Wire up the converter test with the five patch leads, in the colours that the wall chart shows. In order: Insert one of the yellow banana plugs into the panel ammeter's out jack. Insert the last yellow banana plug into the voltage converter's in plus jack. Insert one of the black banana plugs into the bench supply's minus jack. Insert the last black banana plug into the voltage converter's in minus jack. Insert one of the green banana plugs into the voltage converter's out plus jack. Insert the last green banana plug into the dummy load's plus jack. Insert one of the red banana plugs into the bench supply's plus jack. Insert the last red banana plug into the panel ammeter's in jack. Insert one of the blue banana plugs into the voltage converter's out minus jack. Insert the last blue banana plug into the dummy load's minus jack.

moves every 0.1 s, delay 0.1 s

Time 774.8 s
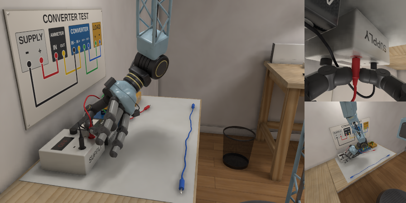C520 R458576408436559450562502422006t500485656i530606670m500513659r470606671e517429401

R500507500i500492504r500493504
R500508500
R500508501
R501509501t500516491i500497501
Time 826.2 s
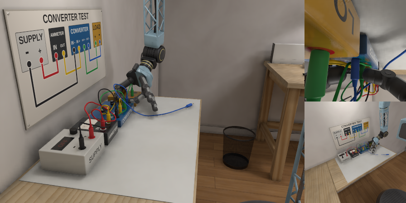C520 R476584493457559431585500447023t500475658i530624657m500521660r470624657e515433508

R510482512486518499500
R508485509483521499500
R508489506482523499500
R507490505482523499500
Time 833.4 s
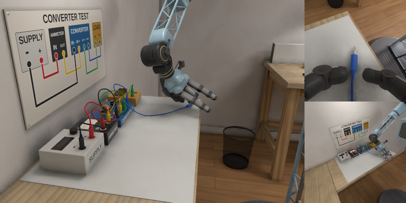C520 R540590505550578537571488431021t500477658i530624657m500521660r470624657e550459552

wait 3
R501501501
R502503502
R503504503
R504505503500499500500
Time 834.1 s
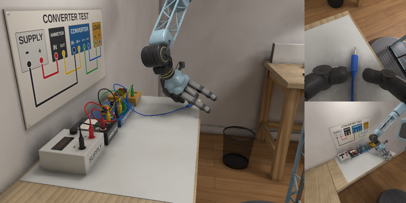C520 R541591505550578537571488431021t500477658i530624657m500521660r470624657e550459552

R503504503
R503505502
R501505502
R501506501
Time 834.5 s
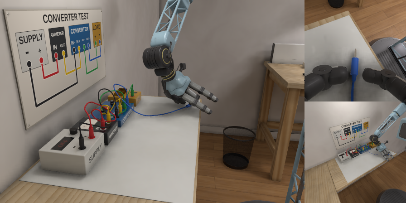C520 R542593506550578538572488431021t500477658i530624657m500521660r470624657e551460553

R501506501
R501505500e502507500
R500504500
R500504500
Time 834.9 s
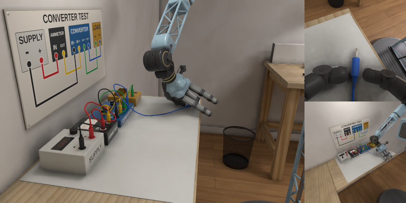C520 R542595506550578538572488432021t500477657i530624657m500521660r470624657e551462553

R500500500t500500501
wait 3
Rt500499501
hold
Rt500501501m500498500
R500500500t500504500m500495500
Rm500495500
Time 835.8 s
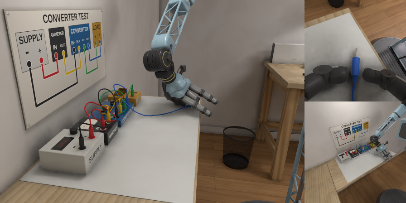C520 R542595506549578538572488432020t500478658i530624657m500521660r470624657e551462553

Rt500504500m500495500
Rt500504500m500495500
Rm500495500
Rt500504500m500495500
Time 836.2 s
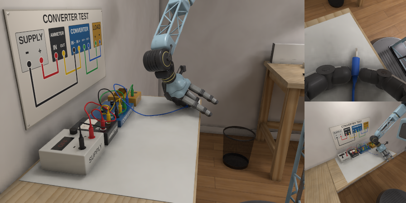C520 R542595506550578538572488432009t500482658i530624657m500515660r470624657e551462553

Rt500504500m500500499
Rt500501499i500499501m500496498
Rt500504496i500495504m500490494r500495505
Rt500508494i500493506m500483490r500493506
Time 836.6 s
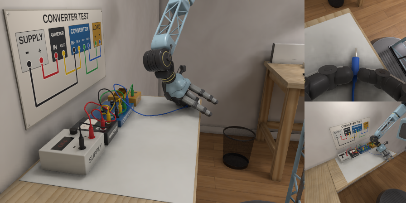C520 R542595506550578538572488432006t500485658i530624657m500513660r470624657e551462553

Rt500508495i500492506m500485491r500493506
Rt500505497i500492506m500490495r500492506
Rt500504497i500492506m500492496r500492506
Ri500492505r500492506
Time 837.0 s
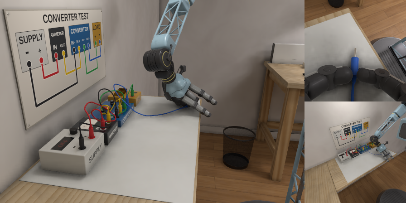C520 R542595506550578538572488432005t500484658i530616664m500512660r470616664e551462553

Ri500492505r500492505
Ri500492505r500493504
Ri500492505r500495503
Ri500492504r500494503
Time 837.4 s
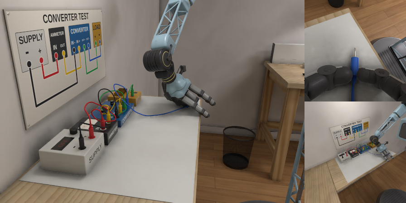C520 R542595506550578538572488432005t500483658i530606670m500512660r470606671e551462553

Ri500491504
hold
Rr500496502
R500497500t500505497m500491495r500496502
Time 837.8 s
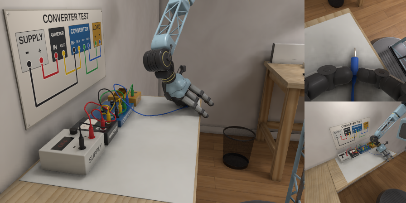C520 R542595506550578538572488432005t500483658i530596675m500512660r470600674e551462553

R500493500
R499487500501498501500t500506497m500489495r500497501
R499482500503495503500
R497476500505491505500
